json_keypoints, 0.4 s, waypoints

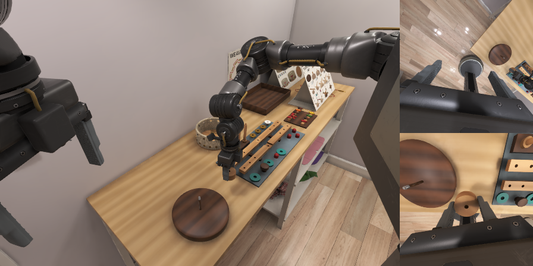R 455 -241 937, -1 0 -100, -21 -98 0, 51. L 588 236 1352, 0 0 -100, 0 -100 0, 110. Camera 367 357 1552, 25 -78 -58, -96 -28 -5
{"right": {"points": [455.9, -240.8, 1056.7, 462.4, -206.3, 936.6, 447.7, -275.3, 936.8]}, "left": {"points": [587.8, 235.7, 1471.7, 587.7, 170.8, 1351.7, 587.7, 300.8, 1351.8]}}

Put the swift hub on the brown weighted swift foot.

{"right": {"points": [533.0, -127.3, 1067.5, 533.5, -96.7, 947.5, 531.9, -157.4, 947.4]}, "left": {"points": [587.6, 236.1, 1471.6, 587.5, 171.1, 1351.6, 587.5, 301.1, 1351.6]}}
